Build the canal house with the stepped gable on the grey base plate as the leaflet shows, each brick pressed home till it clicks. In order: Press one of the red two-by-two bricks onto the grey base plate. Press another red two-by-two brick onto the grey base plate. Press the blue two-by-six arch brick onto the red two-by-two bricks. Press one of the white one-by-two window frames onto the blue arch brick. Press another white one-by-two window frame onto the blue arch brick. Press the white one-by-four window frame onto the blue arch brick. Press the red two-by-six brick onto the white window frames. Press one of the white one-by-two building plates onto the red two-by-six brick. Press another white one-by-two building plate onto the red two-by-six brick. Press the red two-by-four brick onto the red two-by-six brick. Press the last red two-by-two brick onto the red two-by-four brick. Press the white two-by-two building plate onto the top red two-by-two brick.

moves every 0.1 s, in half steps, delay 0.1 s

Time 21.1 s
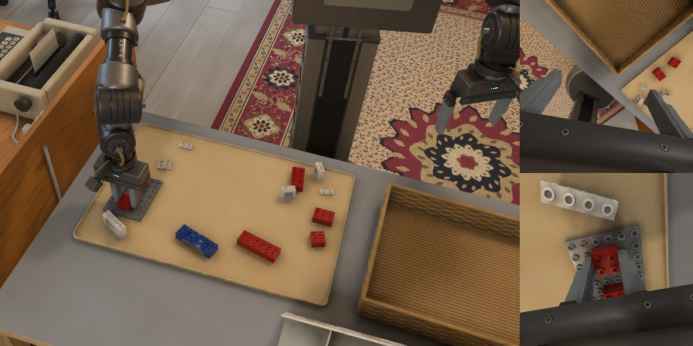C548 R442765461500600500405500530030e442666514 L617690457500600500404500472110e655594503

hold
R500510500
R500502500500500500514
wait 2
R502500501
R502496501
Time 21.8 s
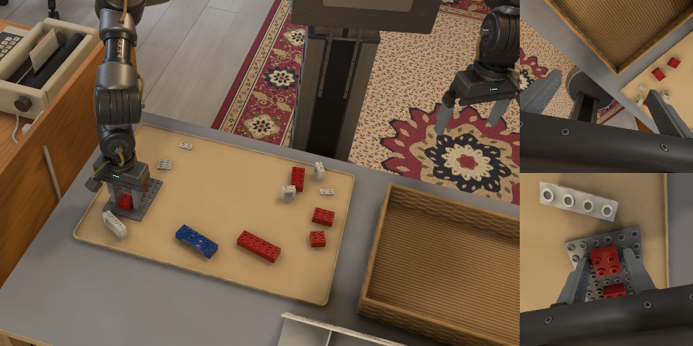C548 R442765461500600500405500530044e442666514 L616690457500600500404500472110e655594503

R500480500
R504462497500496500500e495464504
R523444487500480500500
R546438473500460500500
R569456460502440501500
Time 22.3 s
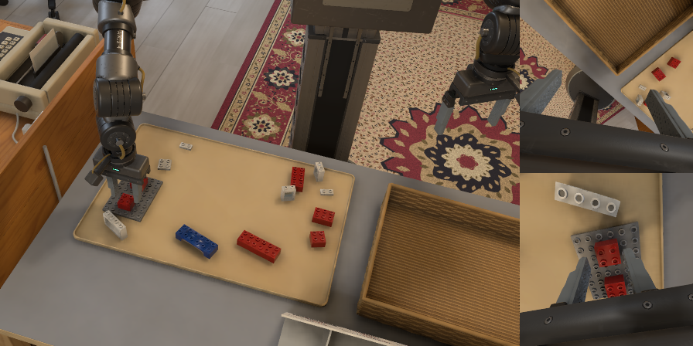C548 R445756459500600499402500522044e442659513 L616690457500600500404500472110e655594503

R585482450502428501500
R592504447502424501500
R593508445500422500500
R589508448500422500500
R591506449501422498500
